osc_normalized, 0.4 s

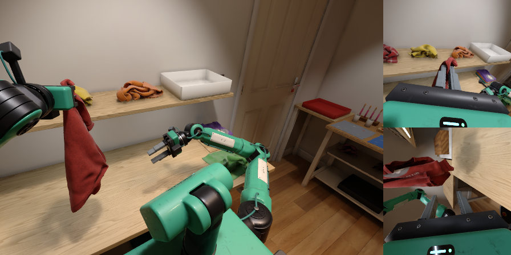R 455 -63 256, 0 95 -30, 13 -30 -95, 45. L 457 168 564, 89 -41 -21, -42 -91 0, 7. Base. Camera -118 170 757, 70 -51 -51, -56 -83 7

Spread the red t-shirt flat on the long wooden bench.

[0.037, 0.094, -0.007, 0.032, 0.443, 0.012, 0.17, -0.066, -0.002, -0.082, 0.000, 0.000, 0.000, 0.90, 0.000, 0.000, 0.000]
